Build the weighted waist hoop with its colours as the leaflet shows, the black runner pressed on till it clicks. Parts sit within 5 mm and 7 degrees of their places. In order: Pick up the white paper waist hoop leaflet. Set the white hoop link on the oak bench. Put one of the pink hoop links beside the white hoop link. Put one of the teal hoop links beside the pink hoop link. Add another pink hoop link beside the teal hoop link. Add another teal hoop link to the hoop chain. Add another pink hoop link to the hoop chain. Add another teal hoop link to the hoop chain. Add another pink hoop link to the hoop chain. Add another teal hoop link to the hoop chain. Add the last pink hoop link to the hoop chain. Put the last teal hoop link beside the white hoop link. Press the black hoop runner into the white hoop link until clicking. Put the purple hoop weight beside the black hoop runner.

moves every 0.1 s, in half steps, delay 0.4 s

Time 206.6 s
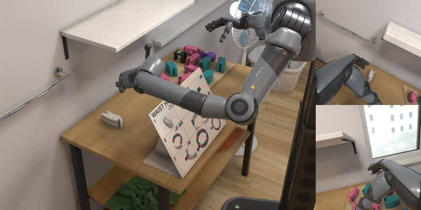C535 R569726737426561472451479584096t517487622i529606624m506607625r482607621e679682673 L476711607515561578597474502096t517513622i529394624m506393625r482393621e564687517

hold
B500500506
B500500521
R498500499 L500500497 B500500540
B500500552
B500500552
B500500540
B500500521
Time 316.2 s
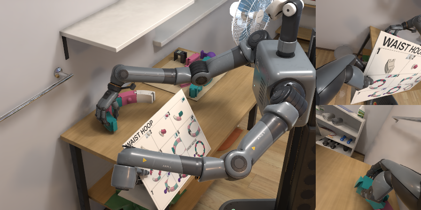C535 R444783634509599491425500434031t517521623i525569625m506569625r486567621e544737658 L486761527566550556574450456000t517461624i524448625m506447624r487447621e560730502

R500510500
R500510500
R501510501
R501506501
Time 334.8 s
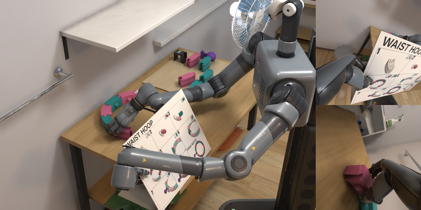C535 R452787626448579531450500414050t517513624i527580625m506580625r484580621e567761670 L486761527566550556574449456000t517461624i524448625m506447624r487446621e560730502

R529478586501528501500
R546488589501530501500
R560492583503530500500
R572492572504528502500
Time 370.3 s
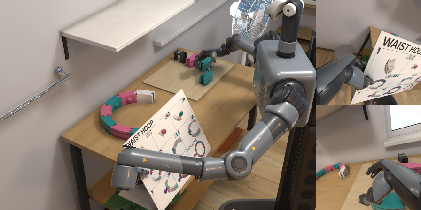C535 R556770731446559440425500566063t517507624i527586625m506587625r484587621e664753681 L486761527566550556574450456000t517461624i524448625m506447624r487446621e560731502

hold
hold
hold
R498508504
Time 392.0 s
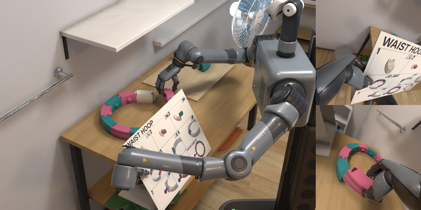C535 R509772674500600499408500462032t517522623i526571625m506572625r486567621e612747717 L486761527566550556574449456000t517461624i524448625m506447624r487446621e560731502

hold
R501502501497502503500
R501502501497504506500
R501502501497504506500
R500502500
R500506500
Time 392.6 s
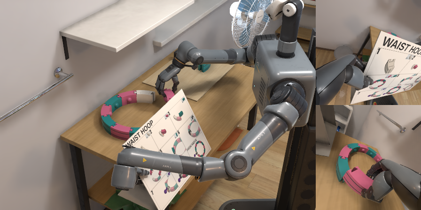C535 R509772675500600499408500462032t517522623i526571625m506572625r486567621e612747717 L486761527566550556574449456000t517461624i524448626m506447624r487446621e560731502

R500510500
R500512500t505532489r500495498
R501510501
R501510501
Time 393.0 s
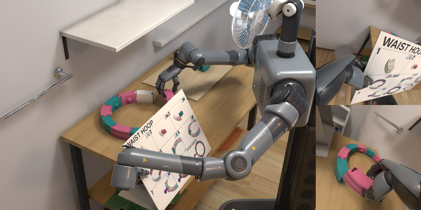C535 R509773675497600497407496464032t517522623i526571625m506572625r486567621e614748716 L486761527566550556574449456000t517461624i524448626m506447624r487446621e560731502

R500510500
R500510500
R500510500
R500510500
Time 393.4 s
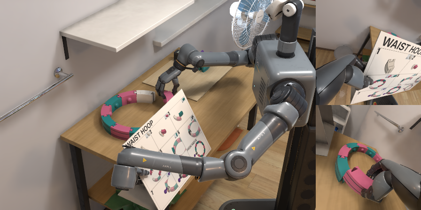C535 R509775675497600497407496464032t518522623i526571625m506571625r486566620e615749716 L486761527566550556574449456000t517461624i524448626m506447624r487446621e560731502

R500508500
R500508500
R500510500
R500510500
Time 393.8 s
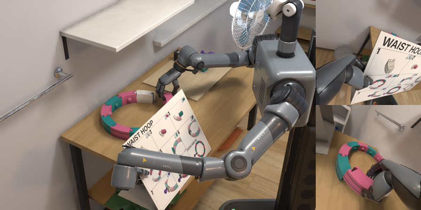C535 R509778675497600497407496464032t518522623i526571625m506571625r486566620e616750715 L486761527566550556574449456000t517461624i524448626m506447624r487446621e560731502

R500510500
R503510500
R503510500 Lt507468484r499503499
R500510500
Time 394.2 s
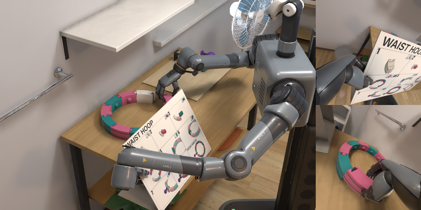C535 R509780675497600497407496464032t518522623i526571625m506571625r486566620e616750715 L486761527566550556574449456000t517461624i524448626m506447624r487446621e560731502

R500510500
R500510500
R500510500t503532489
R500510500
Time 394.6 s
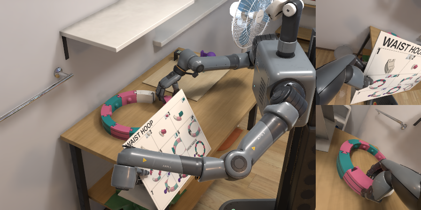C535 R509782675497600497407496464032t518522623i526571625m506571625r486566620e617751714 L486761527566550556574449456000t517461624i524448626m506447624r487446621e560731502

R500510500
R501510501
R503510500
R501510499
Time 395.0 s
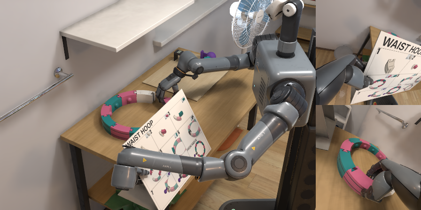C535 R509785675497600497407496464032t518522623i526571625m506571625r486566620e617751714 L486761527566550556574449456000t517461624i524448626m506447624r487446621e560731502

R500508500
hold
hold
hold
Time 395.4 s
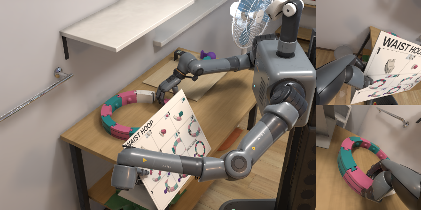C535 R509787675497600497407496464032t518522623i526571625m506571625r486566620e618752713 L486761527566550556574449456000t517461624i524448626m506447624r487446621e560731502

R499500501500500500500
hold
hold
hold
Rt502532489r500497499
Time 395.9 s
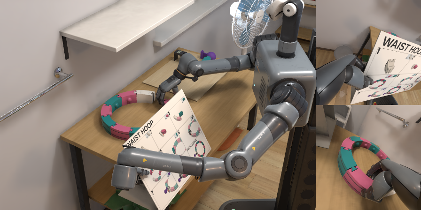C535 R509787675496600497407495464032t518522623i526571625m506571625r486566620e618752713 L486761527566550556574450456000t517461624i524448626m506447624r487446621e560731502

Rt501523494i499487497m500492498
Rt500507499i500496499m500497499r500499500
Rt500499500i500501500m500501500r500501500
Rt501499500i500502500m500501500
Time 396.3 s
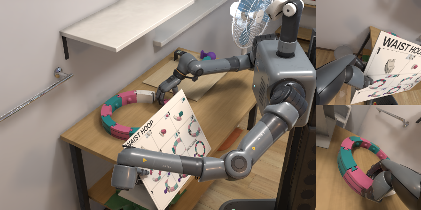C535 R509787675496600497407495464032t518522623i526571625m506571625r486566620e617752713 L486761527566550556574449456000t517461624i524448626m506447624r487446621e560731502

Rt501499500i500502500m500502500r500502500
Rt500498500i500502500m500502500r500502500
Rt500494500i501505500m500506500r499508500
Rt499492500i501507500m500507500r499511500
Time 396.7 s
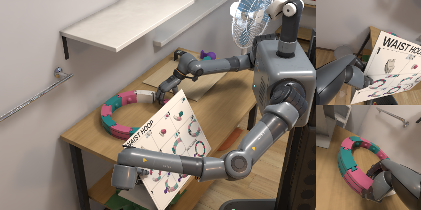C535 R509787675496600497407496464036t517520624i526573625m506573625r486568621e617752713 L486761527566550556574449456000t517461624i524448626m506447624r487446621e560731502

Rt499495500i500505500m500504500
hold
R501496499
R501480499t500501500
R500460503500502500500
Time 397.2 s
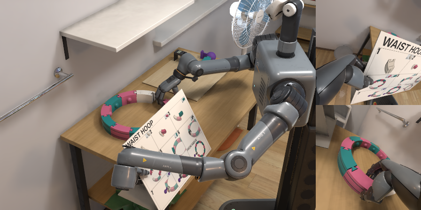C535 R509787675496600497407495464049t517513624i526579625m506580625r485577621e617752713 L486761527566550556574449456000t517461624i524448626m506447624r487446621e560731502

R493444513501504499500
R485440528504506499500
R480458555508512503500
R480480580514518503500
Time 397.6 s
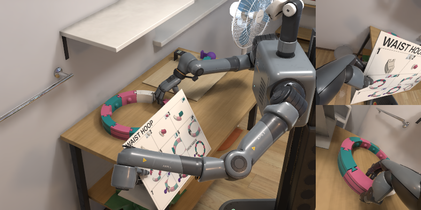C535 R509784675496600497407495464050t517513624i527580625m506580625r484580621e617751714 L486761527566550556574449456000t517461624i524448626m506447624r487446621e560731502

R491486592516522502500
R505486595517524503500
R515488594518526502500
R521490594520526500500
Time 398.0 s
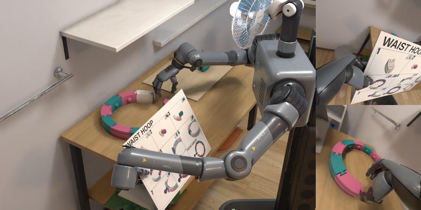C535 R505774684495600502404496471050t517514624i527580625m506580625r484580621e614747717 L486761527566550556574449456000t517461624i524448626m506447624r487446621e560731502

R525492592520524500500
R529492591521524499500
R535494588520526498500
R539496587520526498500
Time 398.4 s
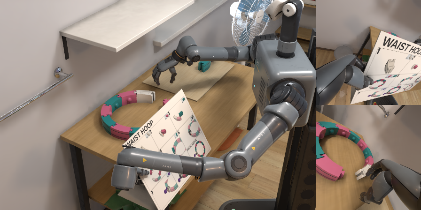C535 R507771705495599516401497489050t517514624i527580625m506580625r484580621e619744719 L486761527566550556574449456000t517461624i524448626m506447624r487446621e560731502

R543498586521526496500
R549498583520526495500
R553500579521526493500
R558500575521528493500
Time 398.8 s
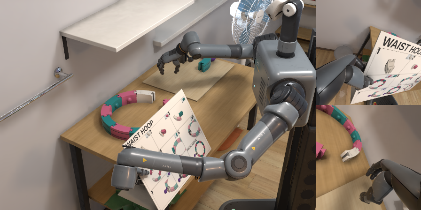C535 R513770726501595530400498508050t517514624i527580625m506580625r484580621e626742719 L486761527566550556574449456000t517461624i524448626m506447624r487446621e560731502

R563502572520528492500
R566506567521528491500
R569508561520528489500e530490496
R574510557520526489500e531488495
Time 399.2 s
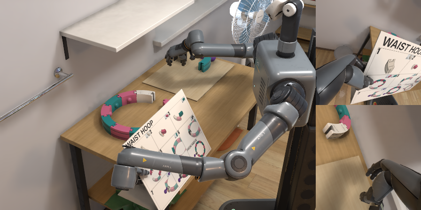C535 R525769744511589544404499527050t517514624i527580625m506580625r484580621e632741718 L486761527566550556574449456000t517461624i524448626m506447624r487446621e560731502

R578514550519526488500e530492491
R577518540517526489500e529496489
R564518530514522489500
R548518518510516490500
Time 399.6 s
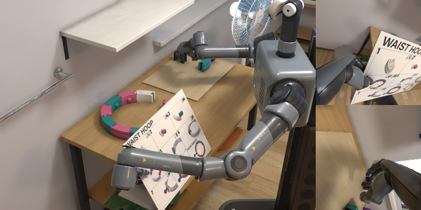C535 R540770759527581552412500547050t517514624i527580625m506580625r484580621e639739717 L486761527566550556574449456000t517461624i524448626m506447624r487446621e560731502

R525522512506508494500 Lt507468484r500504498
R510524507503504497500
R503514503
R500504500
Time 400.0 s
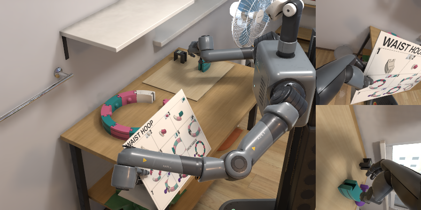C535 R556773768543572555421500561050t517514624i527580625m506580625r484580621e644739715 L486761527566550556574449456000t517461624i524448626m506447624r487446621e560731502

hold
hold
hold
R503506503
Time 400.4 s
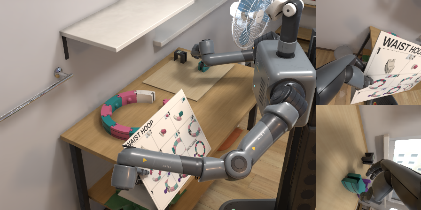C535 R558777769546570555423500564050t517514624i527580625m506580625r484580621e644739715 L486761527566550556574449456000t517461624i524448625m506447624r487446621e560731502

R506514503
R506520503
R503524500
R500526500
R500526500
R500522500
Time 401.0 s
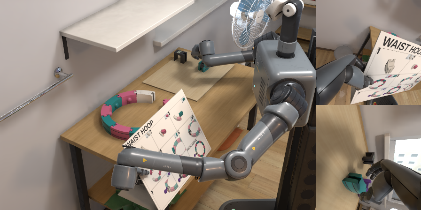C535 R559779769546570555423500564050t517514624i527580625m506580625r484580621e645740714 L486761527566550556574450456000t517461624i524448626m506447624r487446621e560731502

R500518500 Lr499503499
R500514500
R500510500
Re500494503
